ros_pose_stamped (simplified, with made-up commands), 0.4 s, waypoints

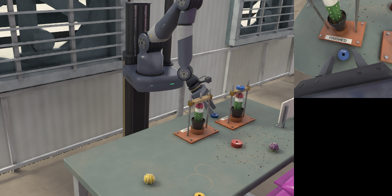R 434 185 39, 44 49 -75, 75 -67 0, 57. Camera 1603 -618 646, -86 34 -38, 36 93 3
pose: {position: {x: 0.4342, y: 0.1850, z: 0.0389}, orientation: {x: -0.853, y: -0.383, z: -0.324, w: 0.144}}
gripper: {position: 0.0566}

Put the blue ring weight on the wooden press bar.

pose: {position: {x: 0.4448, y: 0.1959, z: 0.0169}, orientation: {x: -0.854, y: -0.382, z: -0.324, w: 0.144}}
gripper: {position: 0.0506}
